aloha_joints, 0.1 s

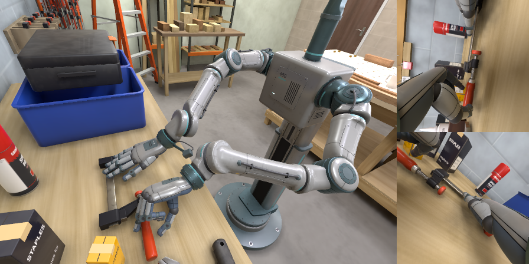R joints 102 -10 43 43 -84 -46 87, 755 62 -23, 23 0 -97, 97 -4 23, 27, tips 55 104 75, 27 141 91, 4 150 96, -18 142 92, -40 120 81. L joints 59 35 129 76 -3 61 169, 776 258 26, 47 51 -72, -87 42 -27, 20, tips 15 -21 122, 15 -76 123, 6 -36 87, -9 -31 79, -18 -32 70. Torso joints 787. Camera 802 469 470, -40 -68 -61, -89 44 9
[1.028, 0.606, 2.257, 1.319, -0.046, 1.064, 2.958, 0.21, 0.015, -0.021, 0.122, 0.015, -0.076, 0.123, 0.006, -0.036, 0.087, -0.009, -0.031, 0.079, -0.018, -0.032, 0.070, 1.776, -0.183, 0.751, 0.755, -1.463, -0.810, 1.522, 0.29, 0.055, 0.104, 0.075, 0.027, 0.141, 0.091, 0.004, 0.150, 0.096, -0.018, 0.142, 0.092, -0.040, 0.120, 0.081, 0.787]

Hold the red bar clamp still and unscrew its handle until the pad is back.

[0.967, 0.595, 2.299, 1.336, -0.131, 1.015, 3.015, 0.18, 0.015, -0.022, 0.122, 0.015, -0.069, 0.123, 0.006, -0.037, 0.086, -0.009, -0.031, 0.077, -0.018, -0.033, 0.070, 1.763, -0.184, 0.763, 0.738, -1.443, -0.818, 1.492, 0.26, 0.055, 0.104, 0.074, 0.027, 0.141, 0.091, 0.005, 0.145, 0.102, -0.018, 0.143, 0.092, -0.039, 0.121, 0.081, 0.787]
